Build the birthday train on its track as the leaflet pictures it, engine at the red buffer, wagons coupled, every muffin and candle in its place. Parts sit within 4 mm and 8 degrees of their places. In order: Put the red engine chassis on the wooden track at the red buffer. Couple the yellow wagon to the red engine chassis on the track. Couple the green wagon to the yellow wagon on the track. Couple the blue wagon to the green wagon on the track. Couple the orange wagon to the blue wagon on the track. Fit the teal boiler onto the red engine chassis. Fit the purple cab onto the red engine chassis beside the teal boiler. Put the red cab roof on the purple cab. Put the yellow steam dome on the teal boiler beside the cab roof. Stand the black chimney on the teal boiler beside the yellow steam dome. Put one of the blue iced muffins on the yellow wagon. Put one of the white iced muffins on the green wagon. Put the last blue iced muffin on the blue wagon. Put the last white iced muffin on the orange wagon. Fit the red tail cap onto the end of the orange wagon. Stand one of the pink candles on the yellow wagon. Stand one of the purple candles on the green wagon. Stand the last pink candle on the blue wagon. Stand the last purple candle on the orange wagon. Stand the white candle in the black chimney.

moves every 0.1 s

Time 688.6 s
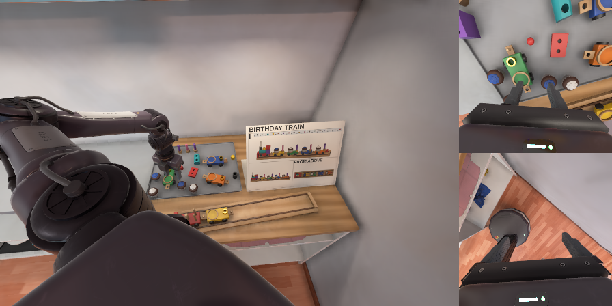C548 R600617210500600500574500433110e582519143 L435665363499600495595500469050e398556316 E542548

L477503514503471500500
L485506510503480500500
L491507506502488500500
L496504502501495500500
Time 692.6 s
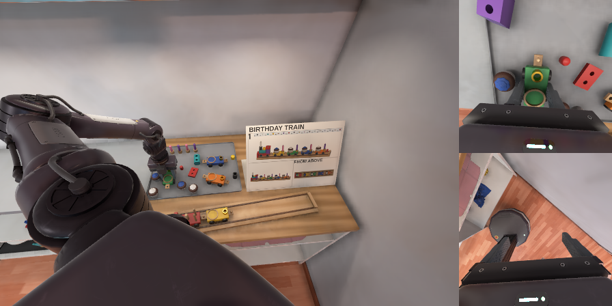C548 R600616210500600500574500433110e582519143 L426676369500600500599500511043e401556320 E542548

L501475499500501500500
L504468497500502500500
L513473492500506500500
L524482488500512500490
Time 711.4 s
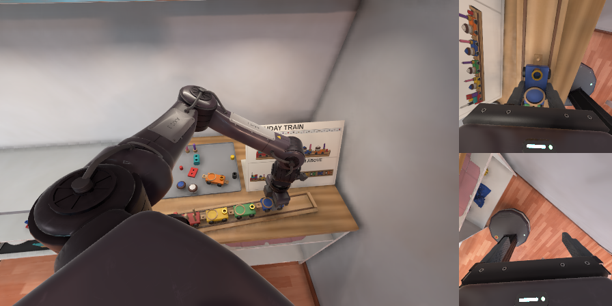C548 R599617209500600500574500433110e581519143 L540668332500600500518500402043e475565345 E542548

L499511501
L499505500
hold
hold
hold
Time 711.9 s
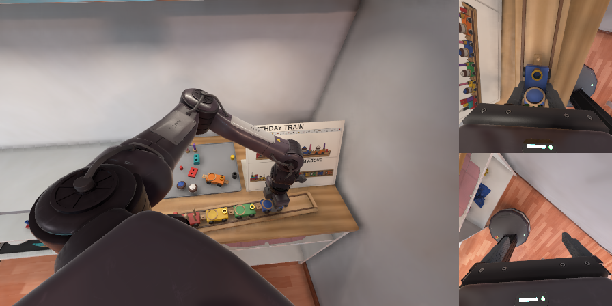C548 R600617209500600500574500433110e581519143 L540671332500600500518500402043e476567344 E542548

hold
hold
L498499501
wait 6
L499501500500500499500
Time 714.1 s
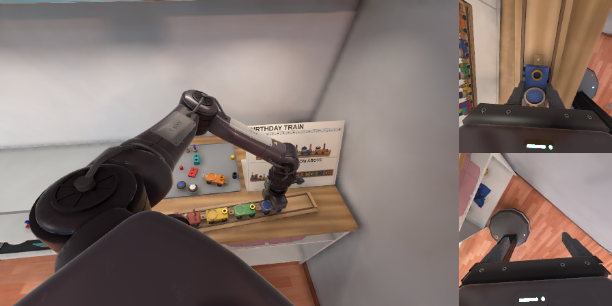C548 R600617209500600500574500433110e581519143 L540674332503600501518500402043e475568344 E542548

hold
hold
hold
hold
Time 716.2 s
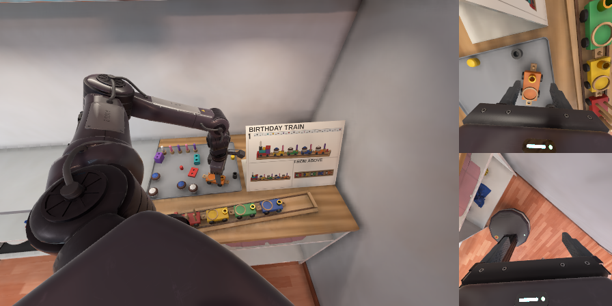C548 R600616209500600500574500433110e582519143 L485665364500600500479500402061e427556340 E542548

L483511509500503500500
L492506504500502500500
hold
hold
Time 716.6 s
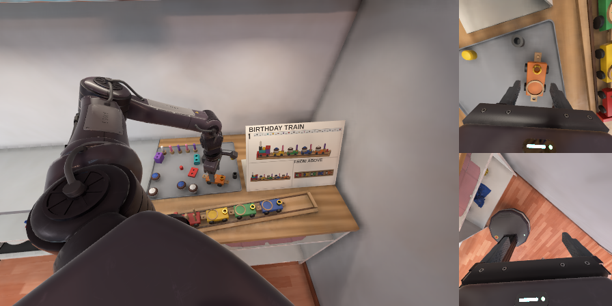C548 R600616209500600500574500433110e582519143 L481669367500600500475500403061e426557339 E542548

hold
hold
hold
L501499498
hold
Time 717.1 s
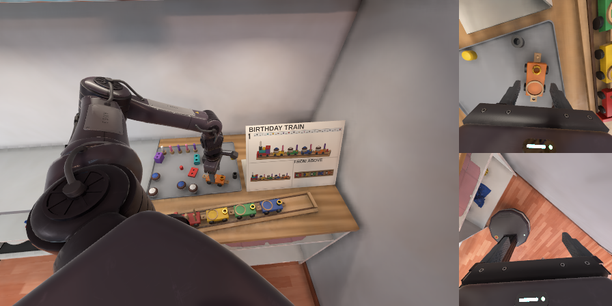C548 R600616209500600500574500433110e582519143 L481669367500600500475500403061e426557340 E542548

hold
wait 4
L500503499
L499508499
L499515500
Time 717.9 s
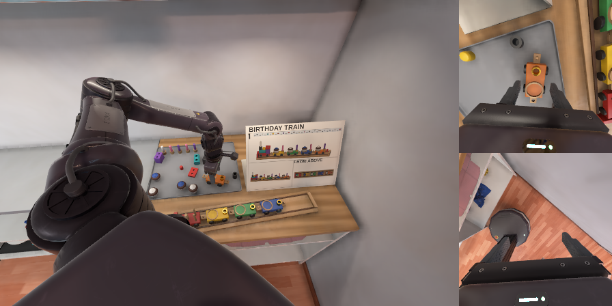C548 R600616209500600500574500433110e582519143 L481670366500600500475500403061e427558340 E542548

L500519500
L500516499
L499510499
L500504499
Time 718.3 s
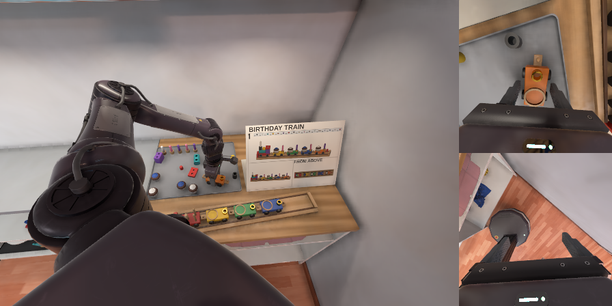C548 R600616209500600500574500433110e582519143 L481677366500600500475500403061e429560341 E542548

hold
hold
L499499499501500500460
L499500499501500500460
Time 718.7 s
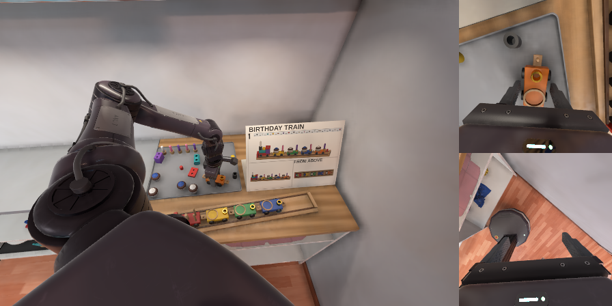C548 R600616209500600500574500433110e582518143 L481678366500600500475500403061e429560341 E542548

L500500500500500500460
L500499500
hold
L499499499500500500460
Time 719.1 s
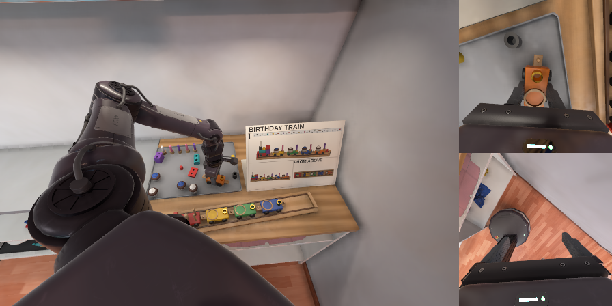C548 R600616209500600500574500433110e582519143 L481678367500600500475500403043e430560341 E542548

L499499499500500500490
L499499499500500500490
L500499499500500500490
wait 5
L500493499e501495501
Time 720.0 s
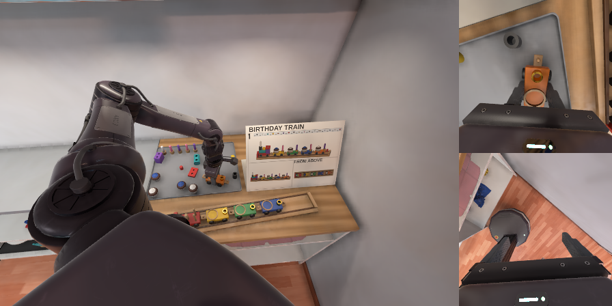C548 R600616209500600500574500433110e582518143 L481677366500600500475500403043e430560341 E542548

L500485499
L500472499
L502464497500499500500
L509467492500498500500
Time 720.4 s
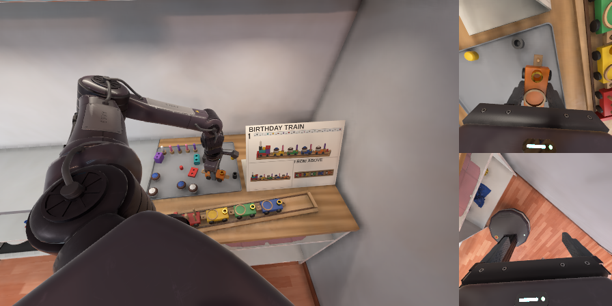C548 R600616209500600500574500433110e582518143 L482665366500600500476500403043e425556339 E542548

L518476487500497500500
L530487480500496500500
L541495474500494500500
L549499470500493500500e540501515
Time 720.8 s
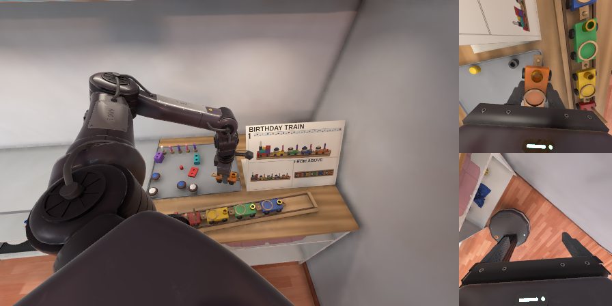C548 R600616209500600500574500433110e582519143 L497660357500600500484500401043e431555342 E542548

L554499469500492500500e550500515
L556499472500492500500
L557499475500492500500
L558499478499492499500
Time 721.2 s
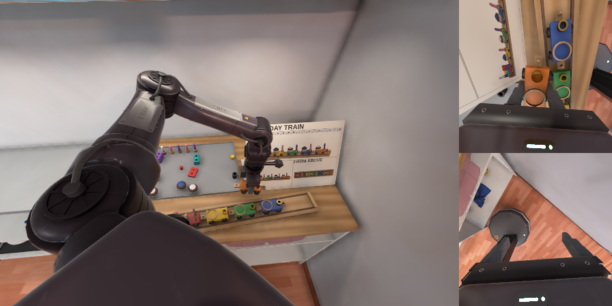C548 R600616209500600500574500433110e581518143 L518661346499600500494500400043e453557347 E542548

L559499480500492499500
L560499484500492499500e562507493
L561499487500492500500e562505487
L559499490500493500500e559506482
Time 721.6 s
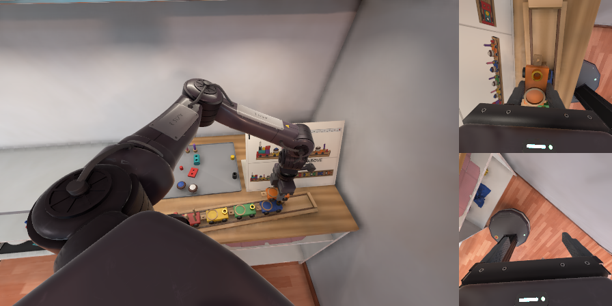C548 R600617209500600500574500433110e581519143 L545661339499600500507500400043e479560344 E542548

L555500492500493499500e553507479
L544502496501494499500
L531506498501496499500
L517514500500498499500
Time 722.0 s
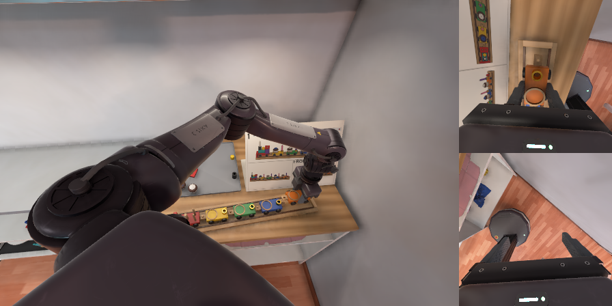C548 R599617209500600500574500433110e580518143 L566663337500600500516500401043e497563336 E542548

L507521501
L501519500
L499511500
L498505500
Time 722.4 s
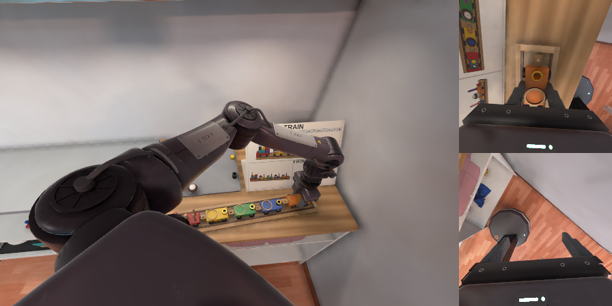C548 R599617209500600500574500433110e581518143 L568670337500600500516500401043e501568332 E542548

hold
hold
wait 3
L497499501
hold
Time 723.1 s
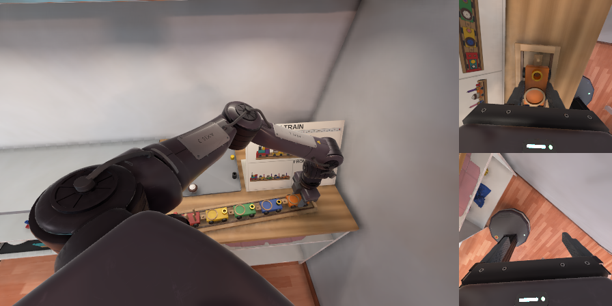C548 R599617209500600500574500433110e581518143 L567671337500600500516500401043e501568332 E542548

hold
hold
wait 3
L499500500
L500502500501499499500
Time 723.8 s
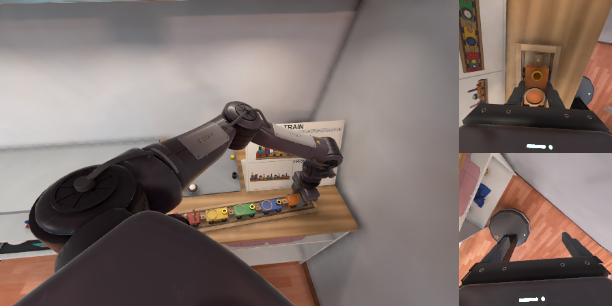C548 R599617209500600500574500433110e581518143 L568671337500600500516500401043e501568332 E542548

L500504499501499498500
L498504499
L498504500
L499504500
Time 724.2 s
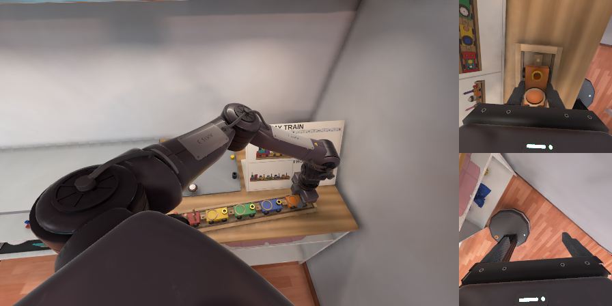C548 R599617209500600500574500433110e581518143 L568673337502600501517500401043e500570333 E542548

L499503500
L499503500
L498503500
hold
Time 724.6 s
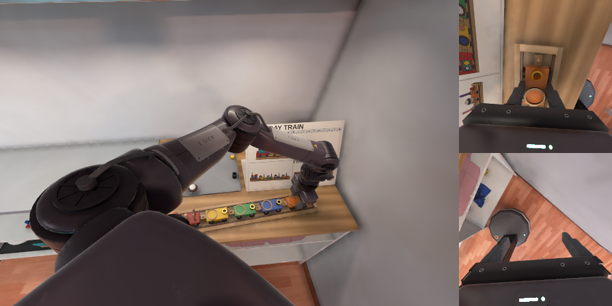C548 R599617209500600500574500433110e581518143 L568674337502600501517500401043e501571332 E542548

hold
L498500500500500500512
hold
hold
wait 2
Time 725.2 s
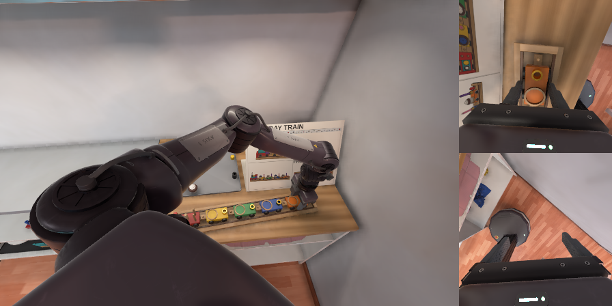C548 R599617209500600500574500433110e581518143 L568675337501600501517500401055e501571332 E542548

hold
hold
hold
L499493500
L499486500
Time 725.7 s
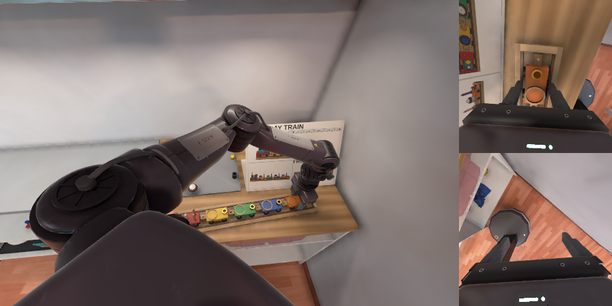C548 R599617209500600500574500433110e581518143 L568673337502600501517500401055e500570332 E542548

L497480500
L492479499500498500495
L482486501500495500500
L470494503500491500500e476495515
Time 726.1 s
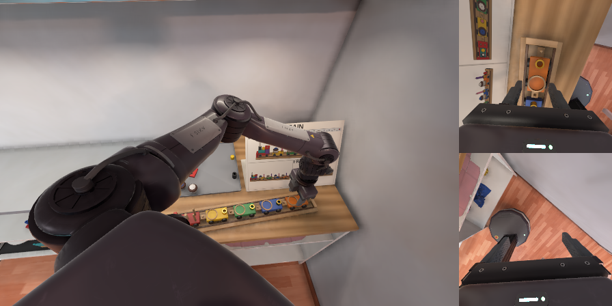C548 R599617209500600500574500433110e581518143 L562666338501600501522501403055e495566337 E542548

L455499505499486500500e463498519
L444500507499482500500e451500520
L438500510500480500500e445500517
L436499513500479500500e442497513
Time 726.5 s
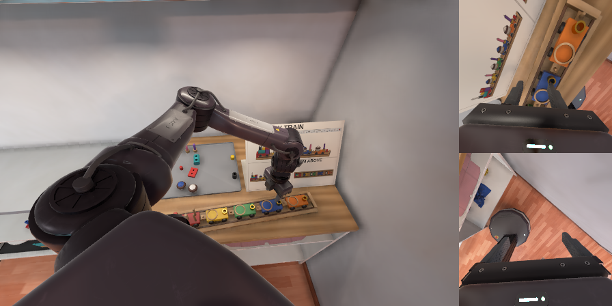C548 R599617209500600500574500433110e581518143 L538666341501600501548501412050e474565345 E542548

L437500516499479500500
L438500518499478501500
L440500521500478501500
L442500524500479500500
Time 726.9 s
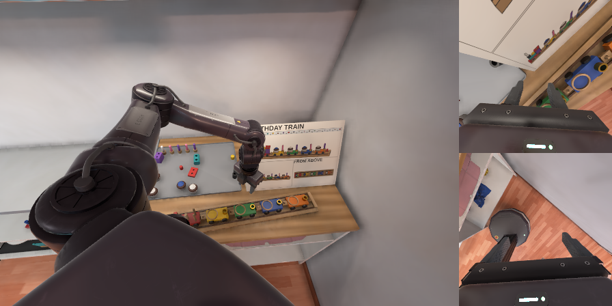C548 R600616209500600500574500433110e581518143 L515666349501600501572500430050e448564346 E542548

L444500527500479500500e455492491
L445499530499479500500
L447499533499479500500
L448500535500478501500
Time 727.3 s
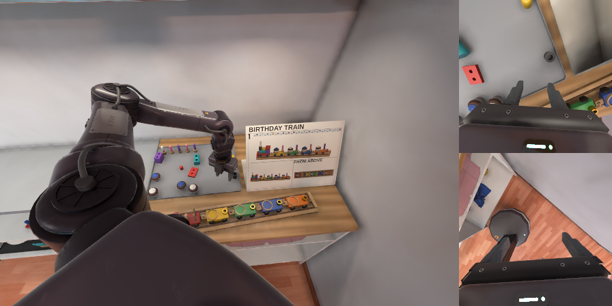C548 R600617209500600500574500433110e582519143 L488666364500600500592500461050e429561341 E542548

L449500538500478501500
L451499540500479500500
L453499543500479500500
L456501544500479500500
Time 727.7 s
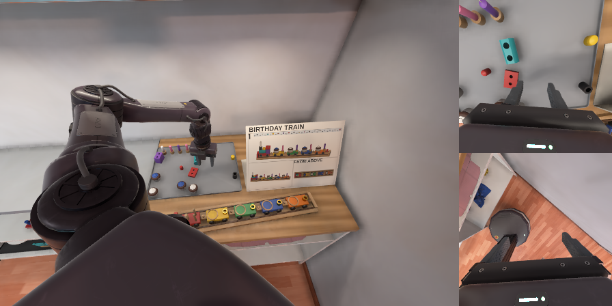C548 R600616209500600500574500433110e582519143 L467666383500600500600500493050e421560337 E542548

L462505540500482500500e509502506
L470510533500486500500e514503507
L481510525501490500500
L488509514501494501500
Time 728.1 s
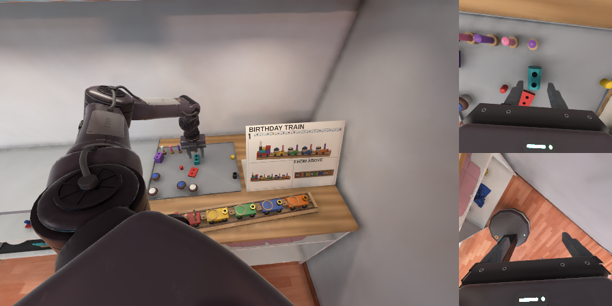C548 R600616209500600500574500433110e582518143 L455670396500600500599500513050e426562339 E542548

L495505506501497501500
L498501500
hold
hold
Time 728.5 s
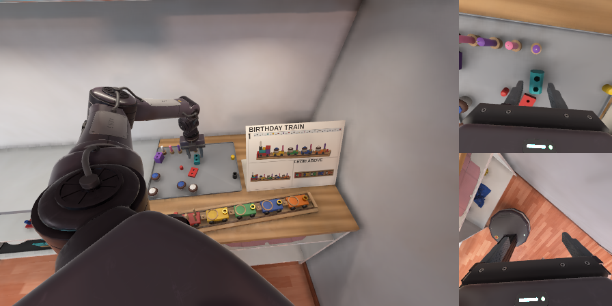C548 R600616209500600500574500433110e582518143 L454671397500600500599500514050e427563340 E542548

hold
hold
L501499499
L502499498
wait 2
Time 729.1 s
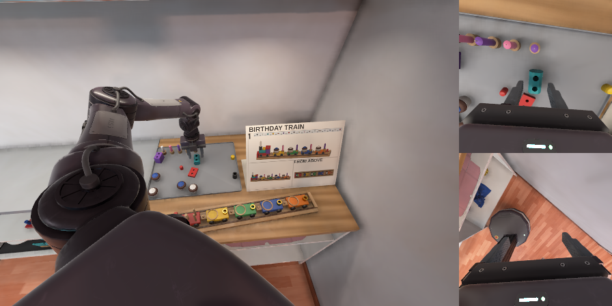C548 R600616209500600500574500433110e582518143 L455671397500600500599500514050e427563340 E542548

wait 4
L500502499
L500506499
L500511499500500499500
L499515499
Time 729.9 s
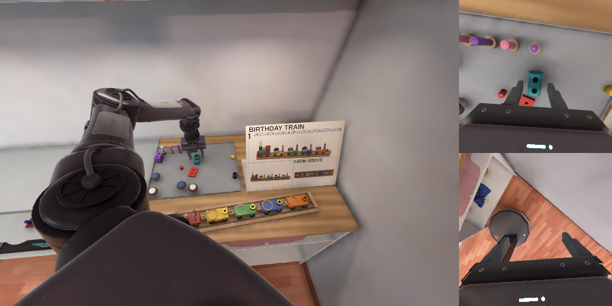C548 R600616209500600500574500433110e582518143 L455674397500600500599500514050e428564340 E542548

L499513499
L500508499
L500503499
hold
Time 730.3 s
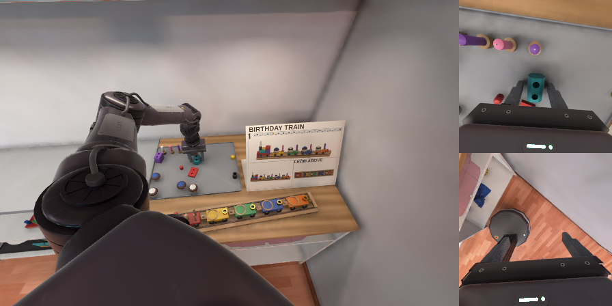C548 R600616209500600500574500433110e582518143 L455679397500600500599500514050e430566340 E542548

hold
L500499499500500500460
L500499499500500500460
L500499498500500500460
L499499498500500500460
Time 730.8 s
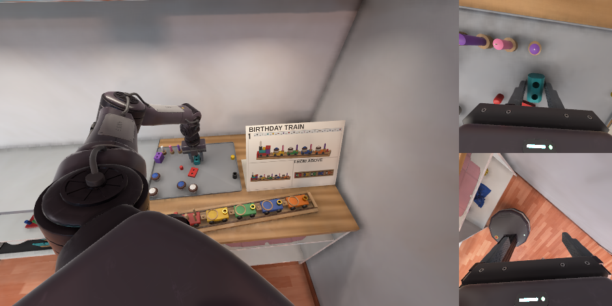C548 R600616209500600500574500433110e582518143 L455679397500600500599500514034e430566340 E542548

L499499499500500500466
hold
hold
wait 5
L500492498
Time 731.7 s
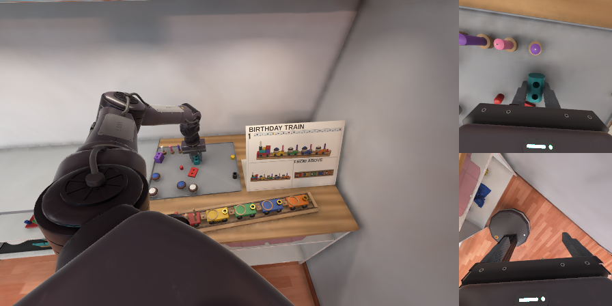C548 R600616209500600500574500433110e582518143 L455679397500600500599500514031e430566340 E542548

L500483495500502500500
L500470487500507500500
L500460475500513500500
L499458461500521500500
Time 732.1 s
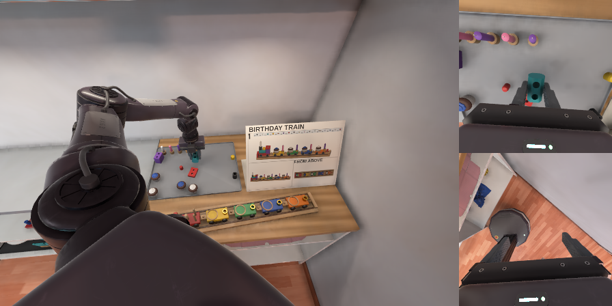C548 R600616209500600500574500433110e581518143 L455667391500600500600500504031e420560336 E542548

L498462448500528500500
L498473440500533500500
L499486436499535500500
L499495434499536501500
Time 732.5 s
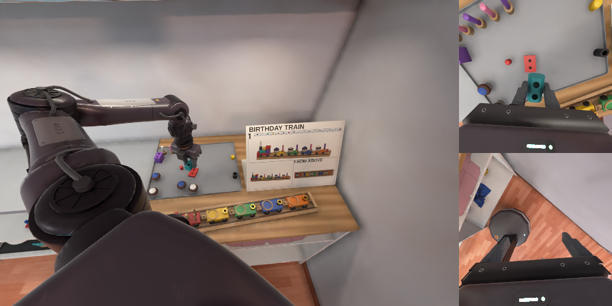C548 R600616209500600500574500433110e582519143 L455656371500600501593500464031e404555323 E542548

L499499433499536500500
L499500433499536500500e479495472
L498500434500536500500e481497473
L499499439500534500500
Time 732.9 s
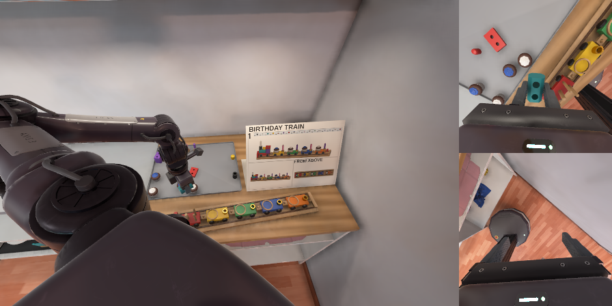C548 R600616210500600500574500433110e582519143 L454655338500600501554501416031e394552310 E542548

L499500445499530500500
L499502456499523500500
L499503469500517500500
L499506483500509500500
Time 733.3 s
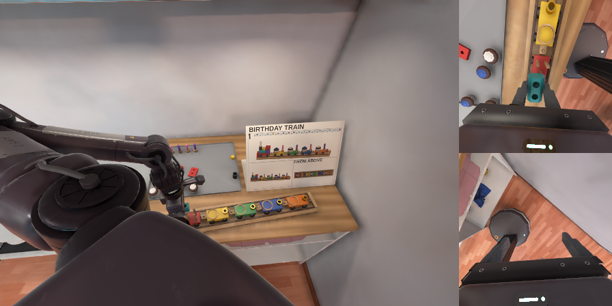C548 R600617210500600500574500433110e582519144 L454656320500600500523500403031e391550305 E542548

L499508494499503499500
L499506498
L499502499500500500500
hold
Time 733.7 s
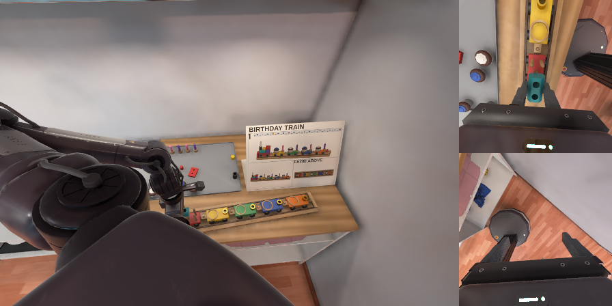C548 R600617210500600500574500433110e582519143 L454659317500600500517500401031e392549305 E542548

hold
hold
hold
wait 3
L499501499
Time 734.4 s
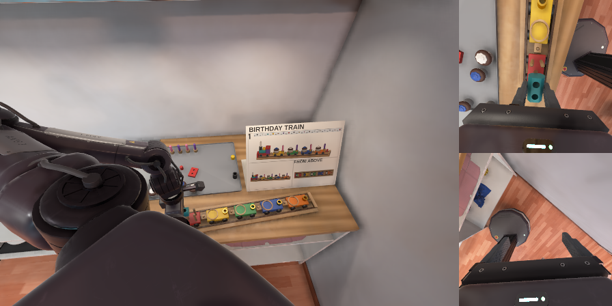C548 R600617210500600500574500433110e582519144 L454659317500600500517500401031e392550305 E542548

L499504499501501500500
L499505500
L499505500
L500505499
